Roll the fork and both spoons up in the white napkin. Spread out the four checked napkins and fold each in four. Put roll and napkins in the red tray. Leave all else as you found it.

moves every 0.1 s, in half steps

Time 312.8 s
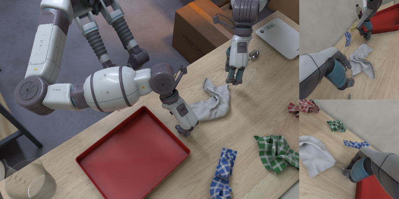C561 R528732349497600503562504422000t539554651i529566655m507548643e399699363 L575717402501600500500500600036t521470653i530414655m506414654e612696531

Rt490521491i500474487m500502502 L429494481500526500500
L425494481500528502500
Rt489521491i500475488m499507506 L423496481502526502500
Rt487521491 L425496481500526502500
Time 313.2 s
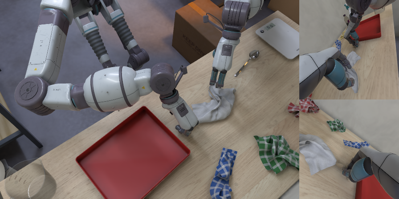C561 R528732349497600503562504421000t538553651i529566655m507552646e400699363 L559716398500600500519500598036t521470653i530414655m506414654e611697522

L429496481500524500500e490498453
Rt486521491m500501501 L435498484500520500500
L441498484500518502500
Rt484521491i500475488 L453500490500514502500
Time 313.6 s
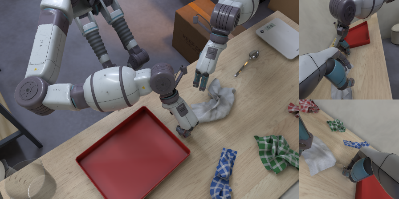C561 R528732349497600503562504421000t537553651i529566655m506556650e400699363 L546716394501600500534500594036t521470653i530414655m506414654e608698513

L465500493
Rt483521491 L472506497500502500500
L478514498
Rt482521490 L484518500
